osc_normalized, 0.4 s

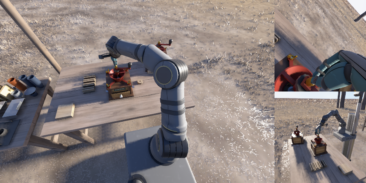R 592 179 1062, -2 4 -100, 100 0 -2, 0, tips 14 34 104, 18 44 104, 4 44 104. Base. Head -11 54. Camera 11 145 1525, 57 -12 -81, -20 -98 0

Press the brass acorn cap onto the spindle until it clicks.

[-0.006, 0.001, -0.074, -0.033, -0.024, 0.000, 1.00, 0.000, 0.000, 0.000, 0.000, 0.000, 0.000, 0.000, 0.000, 0.000, 0.000, 0.000, 0.000, 0.000, 0.000]
